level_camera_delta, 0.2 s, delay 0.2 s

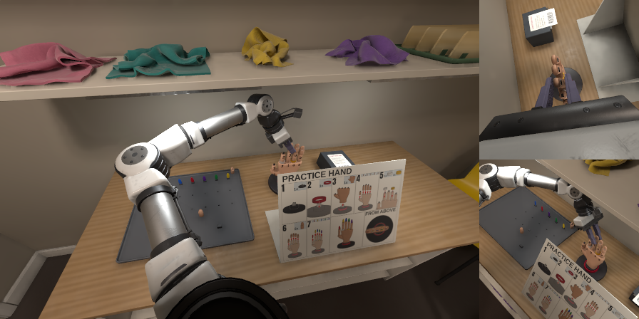R 196 411 522, 60 80 7, 12 0 -99, 22. Base. Camera 629, 0 67 74, 100 0 0

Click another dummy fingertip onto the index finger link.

R499500500500500500507 B500500500
